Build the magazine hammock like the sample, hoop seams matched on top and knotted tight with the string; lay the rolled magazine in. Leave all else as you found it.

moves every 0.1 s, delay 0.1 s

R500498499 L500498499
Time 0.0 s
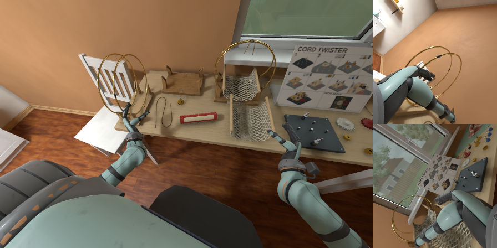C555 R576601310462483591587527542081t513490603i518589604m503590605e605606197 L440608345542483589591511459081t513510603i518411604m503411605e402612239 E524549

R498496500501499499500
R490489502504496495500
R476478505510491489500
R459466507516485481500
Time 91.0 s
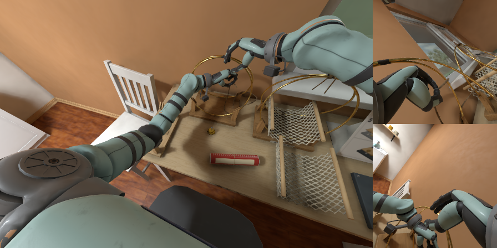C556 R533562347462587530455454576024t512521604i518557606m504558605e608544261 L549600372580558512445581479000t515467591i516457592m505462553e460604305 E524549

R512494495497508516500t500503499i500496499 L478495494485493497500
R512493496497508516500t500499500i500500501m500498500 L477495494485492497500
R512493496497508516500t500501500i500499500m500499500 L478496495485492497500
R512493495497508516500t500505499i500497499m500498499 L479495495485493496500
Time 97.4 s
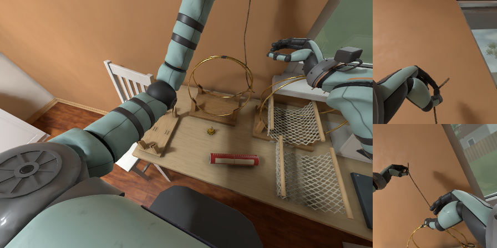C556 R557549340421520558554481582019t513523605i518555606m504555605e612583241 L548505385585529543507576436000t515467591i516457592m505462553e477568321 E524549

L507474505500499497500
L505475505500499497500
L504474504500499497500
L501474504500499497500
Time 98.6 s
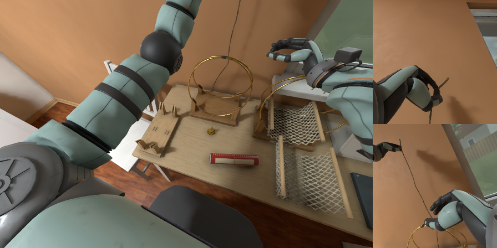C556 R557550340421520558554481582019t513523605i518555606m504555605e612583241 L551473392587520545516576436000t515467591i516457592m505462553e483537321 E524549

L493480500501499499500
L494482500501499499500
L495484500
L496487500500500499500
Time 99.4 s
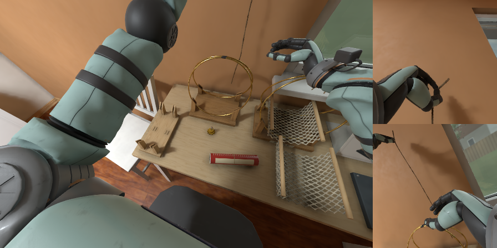C556 R557550340421520558554481582019t513523605i518555606m504555605e612583241 L548460393587517546518576437000t515467591i516457592m505462553e482524319 E524549

hold
hold
hold
hold
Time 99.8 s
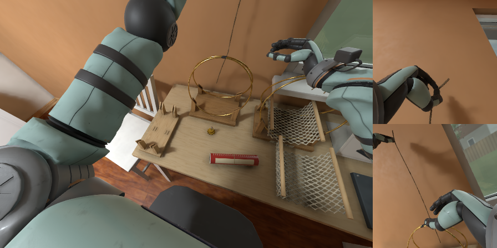C556 R557550340421520558554481582019t513523605i518555606m504555605e612583241 L548460393587516546519576438000t515467591i516457592m505462553e482524319 E524549

L498499497
L497499497
hold
hold
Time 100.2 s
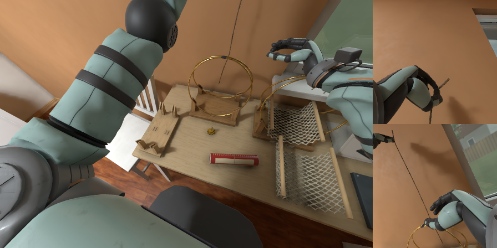C556 R557550340421520558554481582019t513523605i518555606m504555605e612583241 L548460393587516546519576438000t515467591i516457592m505462553e482524319 E524549

hold
hold
hold
hold
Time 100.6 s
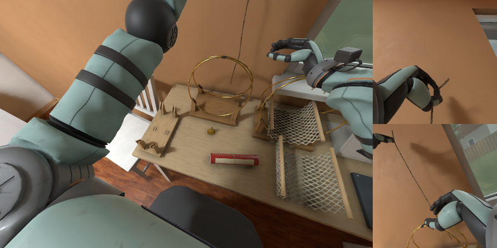C556 R557550340421520558554481582019t513523605i518555606m504555605e612583241 L548460393587516546519576438000t515467591i516457592m505462553e482524319 E524549

hold
hold
hold
hold
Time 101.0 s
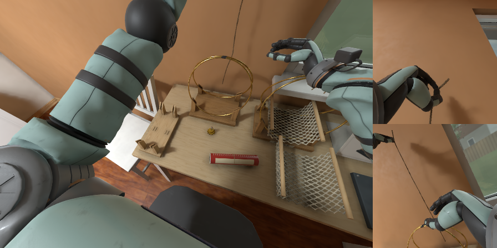C556 R557550340421520558554481582019t513523605i518555606m504555605e612583241 L548460393587516546519576438000t515467591i516457592m505462553e482524319 E524549

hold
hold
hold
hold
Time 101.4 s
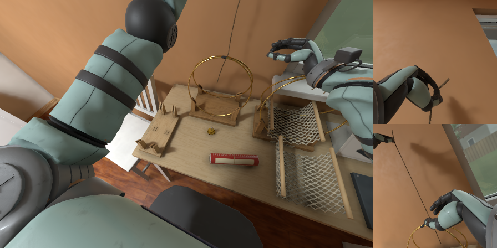C556 R557550340421520558554481582019t513523605i518555606m504555605e612583241 L548460393587516546519576438000t515467591i516457592m505462553e482524319 E524549

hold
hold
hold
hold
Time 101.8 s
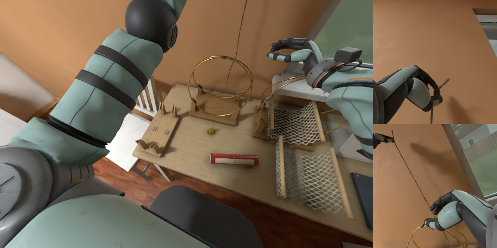C556 R557550340421520558554481582019t513523605i518555606m504555605e612583241 L548460393587516546519576438000t515467591i516457592m505462553e482524319 E524549

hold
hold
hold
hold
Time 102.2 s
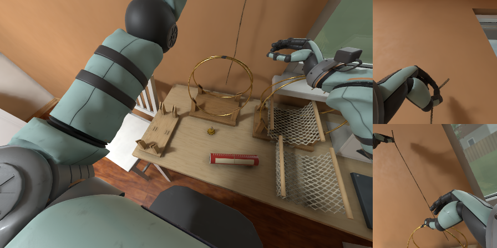C556 R557550340421520558554481582019t513523605i518555606m504555605e612583241 L548460393587516546519576438000t515467591i516457592m505462553e482524319 E524549

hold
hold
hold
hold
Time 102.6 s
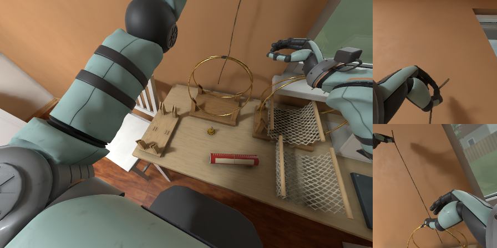C556 R557550340421520558554481582019t513523605i518555606m504555605e612583241 L548460393587516546519576438000t515467591i516457592m505462553e482524319 E524549

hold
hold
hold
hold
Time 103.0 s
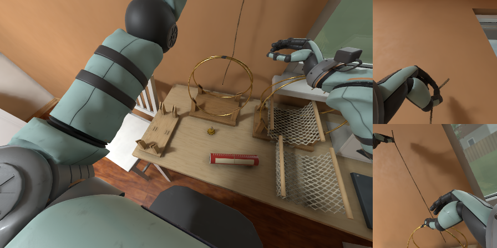C556 R557550340421520558554481582019t513523605i518555606m504555605e612583241 L548460393587516546519576438000t515467591i516457592m505462553e482524319 E524549

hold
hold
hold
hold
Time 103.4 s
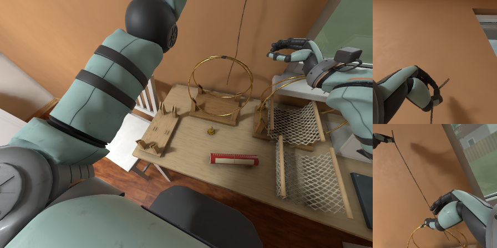C556 R557550340421520558554481582019t513523605i518555606m504555605e612583241 L548460393587516546519576438000t515467591i516457592m505462553e482524319 E524549

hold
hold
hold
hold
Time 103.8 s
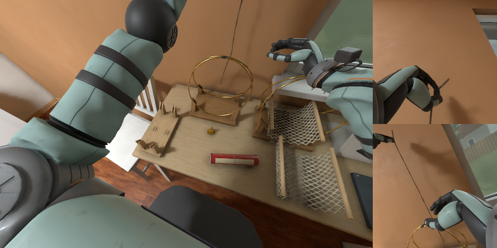C556 R557550340421520558554481582019t513523605i518555606m504555605e612583241 L548460393587516546519576438000t515467591i516457592m505462553e482524319 E524549

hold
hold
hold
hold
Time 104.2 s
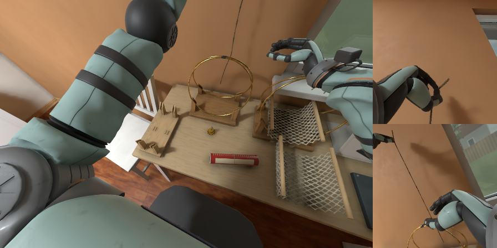C556 R557550340421520558554481582019t513523605i518555606m504555605e612583241 L548460393587516546519576438000t515467591i516457592m505462553e482524319 E524549

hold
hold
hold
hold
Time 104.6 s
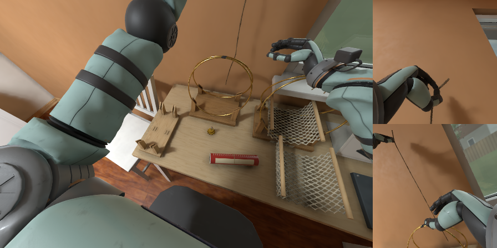C556 R557550340421520558554481582019t513523605i518555606m504555605e612583241 L548460393587516546519576438000t515467591i516457592m505462553e482524319 E524549

L498499498
L497500497
L496501495500501500500
L495502494
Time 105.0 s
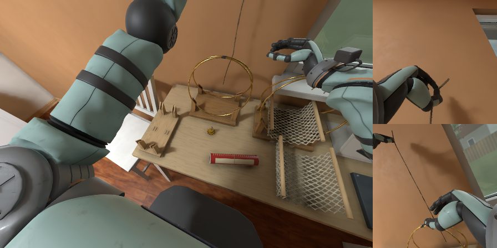C556 R557550340421520558554481582019t513523605i518555606m504555605e612583241 L548460393587516546519576438000t515467591i516457592m505462553e482525320 E524549

L494503494
L494503493
L494504492501500500500
L493505490
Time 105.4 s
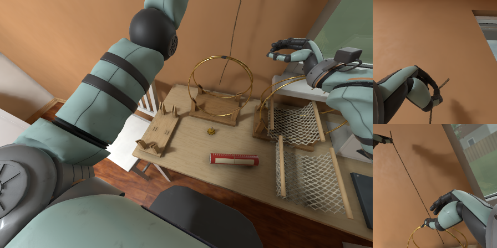C556 R557550340421520558554481582019t513523605i518555606m504555605e612583241 L546462391587516546519576437000t515467591i516457592m505462553e481530321 E524549

L491507490501501500500
L491507489
L490507488
L490508488501501500500
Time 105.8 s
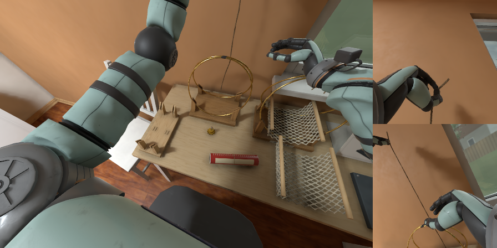C556 R557550340421520557554481582019t513523605i518555606m504555605e612583241 L543464387588516546518577439000t515467591i516457592m505462553e480538323 E524549

L490509488
R498498501 L490508488
R494498509500500502500 L490508488501501500500
R490498518500501503500 L491507489
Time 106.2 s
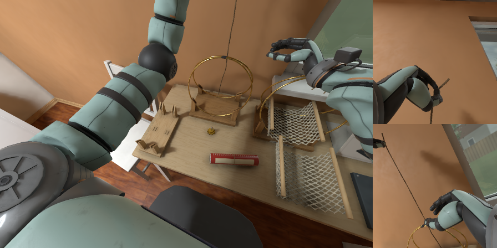C556 R557549341421520558554481582019t513523605i518555606m504555605e612583242 L539469382588515545518577439000t515467591i516457592m505462553e479546324 E524549

R488498525500501504500 L491506491
R487498527500501504500 L492505492
R487498526500502504500 L493504492501500500500
R487498526500502504500 L494503493
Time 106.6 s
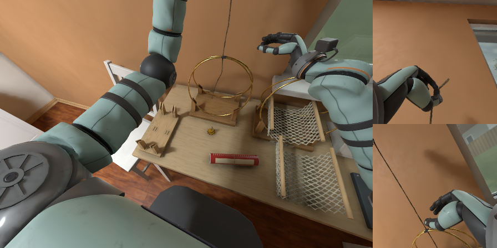C556 R553549351420516558556484581019t513523605i518555606m504555605e605584250 L535473378588515545518578440000t515467591i516457592m505462553e478552324 E524549

R487498526499501505500 L496503494
R487497525499501505500e481494521 L497502495
R489497523500502504500e483494518 L497501496500501500500
R491498518e484496514 L498500496
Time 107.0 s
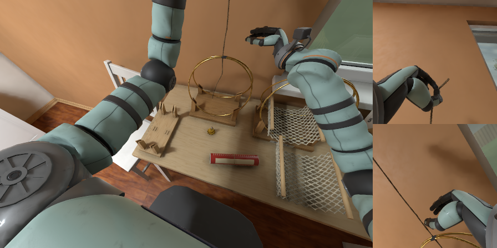C556 R547548363420510559558489581019t513523605i518555606m504555605e596583260 L533474376588514545518578440000t515467591i516457592m505462553e478555324 E524549

R494498509500501501500e490498508
R498498502
hold
L500498498
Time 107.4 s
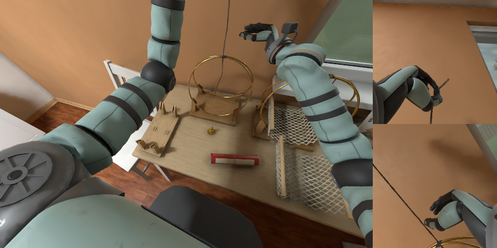C556 R545548368421509560560490580019t513523605i518555606m504555605e592582263 L533475375589514544517578440000t515467591i516457592m505462553e477555324 E524549

hold
hold
hold
L500498499
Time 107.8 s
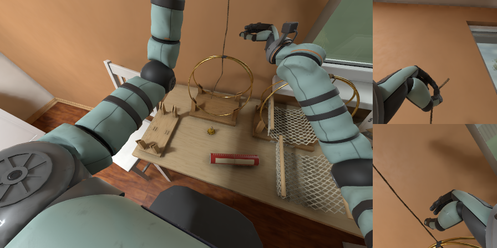C556 R545548368421509560560490580019t513523605i518555606m504555605e592582263 L533475375589514544517578440000t515467591i516457592m505462553e477555324 E524549

hold
hold
hold
hold
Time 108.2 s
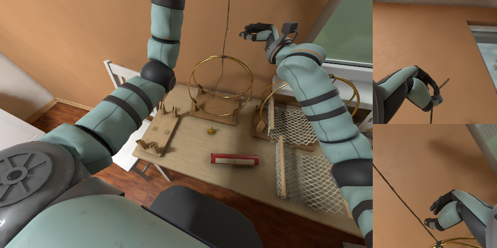C556 R545548368421509560560490580019t513523605i518555606m504555605e592582263 L533475375589514544517578440000t515467591i516457592m505462553e477555324 E524549

hold
hold
hold
hold
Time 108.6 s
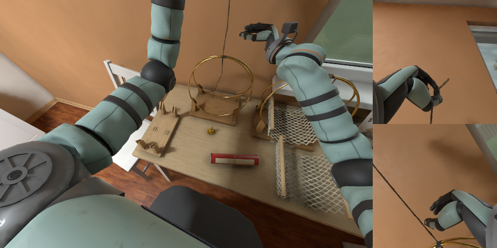C556 R545548368421509560560490580019t513523605i518555606m504555605e592582263 L533475375589514544517578440000t515467591i516457592m505462553e477555324 E524549

hold
hold
hold
hold
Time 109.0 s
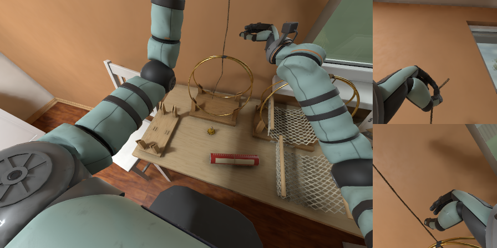C556 R545548368421509560560490580019t513523605i518555606m504555605e592582263 L533475375589514544517578440000t515467591i516457592m505462553e477555324 E524549

R498498500
R491499508
R483499517
R478499520
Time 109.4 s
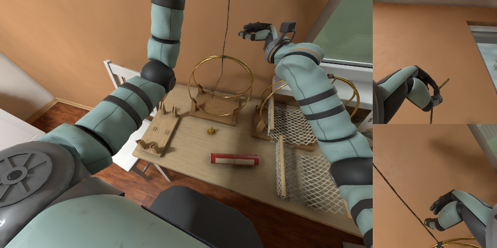C556 R543548370421509560560490580019t513523605i518555606m504555605e590581265 L533475375589514544517578440000t515467591i516457592m505462553e477555324 E524549

R478500518
R481500514
R485500510
R491499505
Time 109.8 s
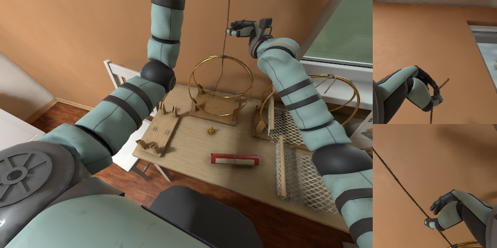C556 R535549378421509560559490580019t513523605i518555606m504555605e581578271 L533475375589514544517578440000t515467591i516457592m505462553e478555324 E524549

hold
hold
Rt500504500i500496500m500498501
Rt500506500i500494500m500496501
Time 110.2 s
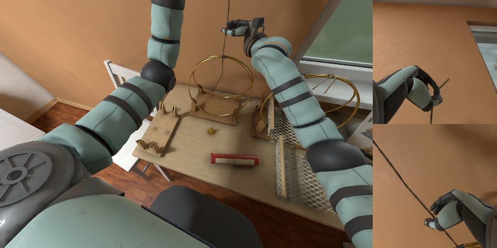C556 R533549380421509560560490580019t513523605i518555606m504555605e578578272 L533475375589514544517578440000t515467591i516457592m505462553e477555324 E524549

Rm500495500
Rt500506500i500494500m500494500
Rt500505500i500494500m500494500
Rt500505500i500494500m500495500
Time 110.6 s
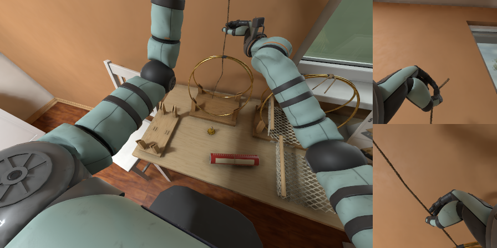C556 R533549380421509560560490580008t513529605i518550606m504550605e578578272 L533475375589514544517578440000t515467591i516457592m505462553e477555324 E524549

Rt500506500i500494500m500494500
Rt500506500i500493499m500494500
Rt500506499i500493498m500494499
Rt500507499m500494499
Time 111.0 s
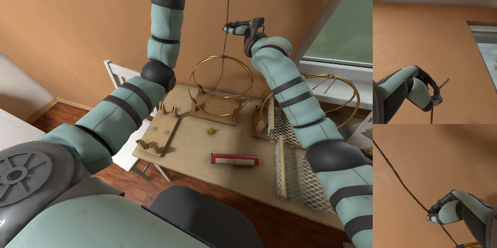C556 R533549380421509560560490580000t513534605i518544606m504545606e578578272 L533475375589514544517578440000t515467591i516457592m505462553e477555324 E524549

Rt500507498m500498499
Rt500511496i499492497m500498498
Rt501513496i499491496m500496498
hold
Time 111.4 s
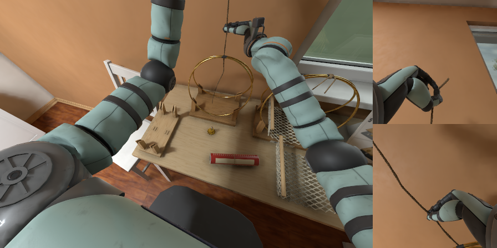C556 R533549380421509560560490580000t513536605i518542605m504541605e578578272 L533475375589514544517578440000t515467591i516457592m505462553e477555324 E524549

hold
hold
hold
hold
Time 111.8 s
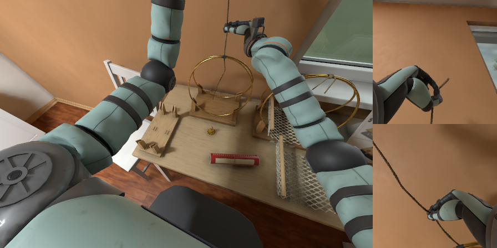C556 R533549380421509560560490580000t512538605i519541605m503539605e578578272 L533475375589514544517578440000t515467591i516457592m505462553e477555324 E524549

hold
hold
hold
R499500495501498496500 L492509494502501502500e487512503
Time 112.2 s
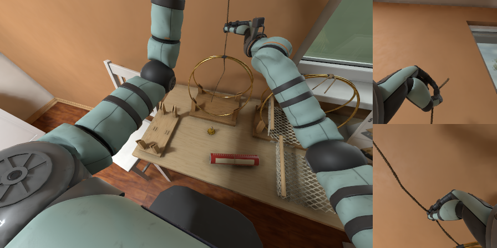C556 R533549380421509560560490580000t512538605i520541605m503539605e578578272 L533475375589514544517578440000t515467591i516457592m505462553e477555324 E524549

R498501492502497491500 L484521489505503503500
R496502490502495488500 L477530486506505504500
R495503488503494485500 L473537484507507505500
R495504486503494483500 L471540482508507505500
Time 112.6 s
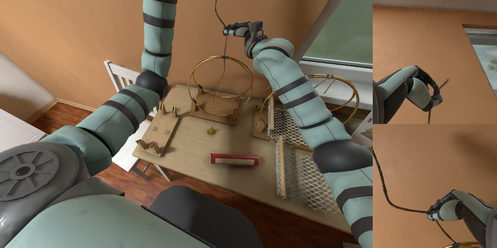C556 R532551378420517557555482582000t512538605i520541605m503539605e583576271 L527483372590515542512582444000t515467591i516457592m505462553e469565325 E524549

R495504486503493483500e521480497 L471540481508507505500
R496503486503493483500e521478497 L471540481507508505500
R496504486503493483500e518478497 L471541481507508505500
R495504486503493483500e515478497 L471542482507507505500
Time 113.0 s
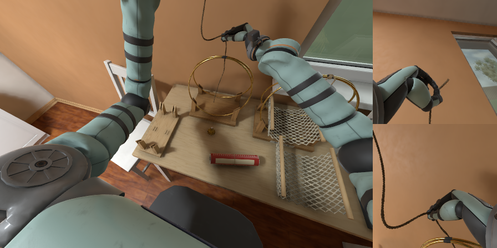C556 R530554372421535551540466585000t512538605i520541605m503539605e591569270 L515501364592517535501588453000t515467591i516457592m505462553e450582323 E524549

R495504486503493483500e513477497 L473542483506507506500
R495504486503494483500e512477498 L478541488502506506500
R495504486503494484500 L483541494498505505500
R496505486503493484500 L488542500495504505500e476516479
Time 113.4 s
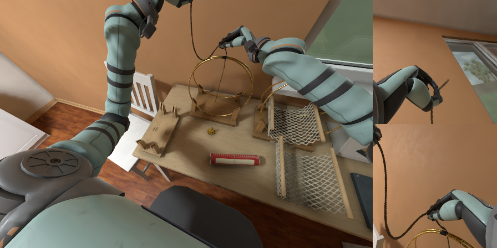C556 R528556368427550546523455586000t512538605i520541605m503539605e598561268 L505518359593522529491591461000t515467591i516457592m505462553e430594313 E524549

R496504486503493483500 L492541504493502506500
R495504485502493483500 L494541505491502506500
R495505485502494483500 L494541505491502505500
R495504486503494483500 L493541506491501505500
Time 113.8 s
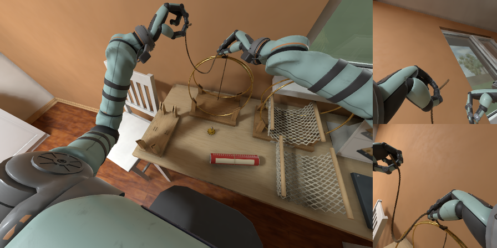C556 R526560361439567542500447585000t512538605i520541605m503539605e601551267 L499540360592532521481586452000t515467591i516457592m505462553e420600305 E524549

R495504486503493483500 L493541506491501506500e491508486
R495504486503493484500 L494540506491502506500e494507488
R495504487503494485500 L494539505491502505500e494506489
R496503489502496488500 L495533504492501505500e495504492
